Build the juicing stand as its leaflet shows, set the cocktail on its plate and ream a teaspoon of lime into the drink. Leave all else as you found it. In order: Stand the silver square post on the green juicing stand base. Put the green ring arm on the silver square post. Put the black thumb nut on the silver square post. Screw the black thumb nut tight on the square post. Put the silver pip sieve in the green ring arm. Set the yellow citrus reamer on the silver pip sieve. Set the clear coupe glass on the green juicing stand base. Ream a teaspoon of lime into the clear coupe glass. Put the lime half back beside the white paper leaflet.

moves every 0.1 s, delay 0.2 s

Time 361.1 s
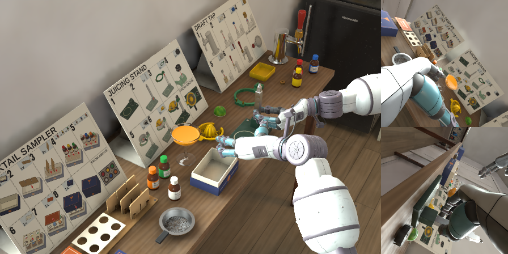C539 R567770604418516555444500417015t521539653i534574654m509574654e734743625 L541731529487535593592469524119t521514652i530370654m506370654e607758390

hold
R500500500
hold
hold
hold
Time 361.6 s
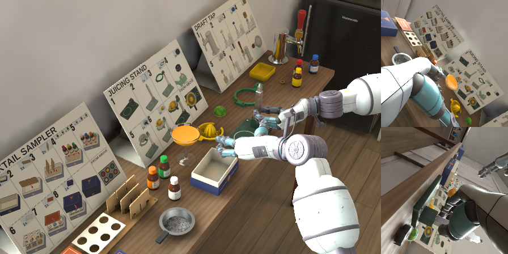C539 R567770605418517555444500417015t521539653i534574655m509574654e734743625 L541731529488535593592469524119t521513652i530370654m506370654e607758390

Rt505517495
Rt503509498i499496499m500496498
Rt500501500i500499500m500499500
Rt500499500i500501500m500501500
hold
Rt500500499i500501500m500501500
Rt500499500i500501500m500501500
Rt500496500i500505500m500505500
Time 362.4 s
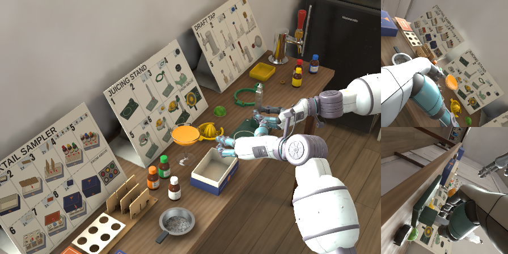C539 R567770604418516555444500417019t521537653i534576655m509576654e734743625 L541731529488535593592469524119t521513652i530370654m506370654e607758390

Rt500494500i500507500m500507500
Rt500496500
Rt500499500
hold
hold
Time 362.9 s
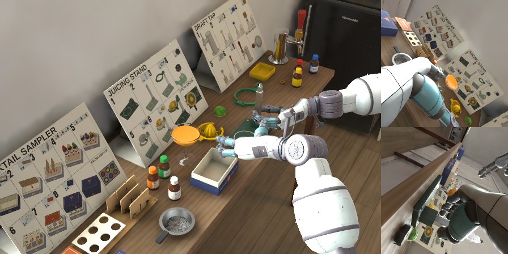C539 R567770605418516555444500417030t521532653i534583655m509583654e734743625 L541731529488535593592469524119t521514652i530370654m506370654e607758390

R506501495t500498500i500503500m500503500
R514501489499501500500t500494500i500506500m500506500
R522501484496503499500t500491500i500509500m500509500
R526499482492506499500t500490500i500509500m500509500
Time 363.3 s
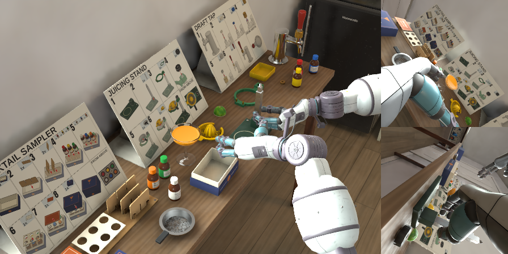C539 R569771602418517555444499417035t521531653i534586655m509586654e737744624 L541731529488535593592469524119t521513652i530370654m506370654e607758390

R528498484488509498500
R528498488486511498500
R528497497485511498500
R527498506485512497500
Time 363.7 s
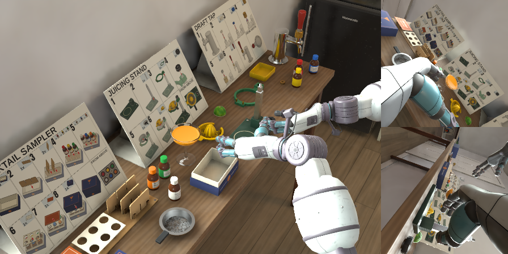C539 R581770596426528561435488425053t521521653i534594655m509595655e746747618 L541731529488535593592469524119t521514652i530370654m506370654e607758390

R523497515485512497500
R518497522485512498500
R513497528484512498500
R509497530484512497500
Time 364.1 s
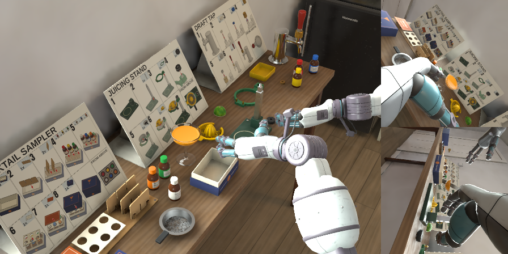C539 R591770601436543564424477439053t521521653i534595655m509595655e753747614 L541731529488535593592469524119t521513652i530370654m506370654e607758390

R506497532485512497500
R503498533485512498500
R501498533485512498500
R500497533485512497500e492490513
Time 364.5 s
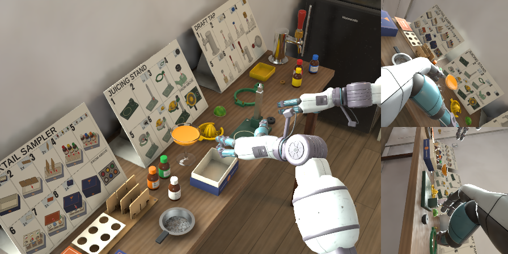C539 R595769614449560561414468459053t521521653i534595655m509595655e756743616 L541731529488535593592469524119t521513652i530370654m506370654e607758390

R498497533485512497500e490489515
R496498534485512497500
R495499534485512497500
R494498534485512498500
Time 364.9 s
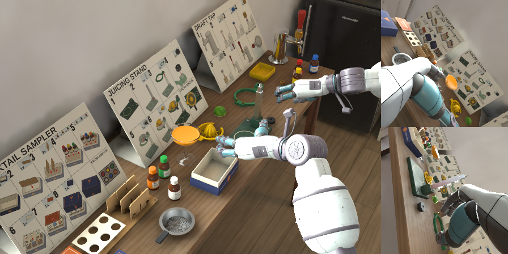C539 R595769629463577552407465485053t521521653i534595655m509595655e752739622 L541731529487535593592469524119t521513652i530370654m506370654e607758390

R494499533484511498500
R493499534485511497500
R491499534485512497500
R490500533485512498500
